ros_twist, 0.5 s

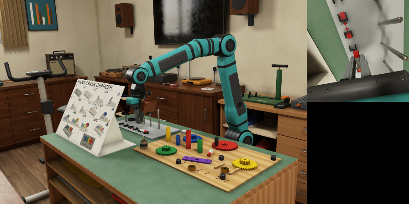R 733 -88 58, 0 0 -100, -100 -1 0, 13. Camera 1467 1043 446, -58 -79 -22, -80 60 -4

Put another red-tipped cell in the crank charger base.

twist: {linear: {x: 0.011, y: -0.043, z: -0.027}, angular: {x: 0.00, y: 0.00, z: 0.04}}
gripper: {position: 0.000}
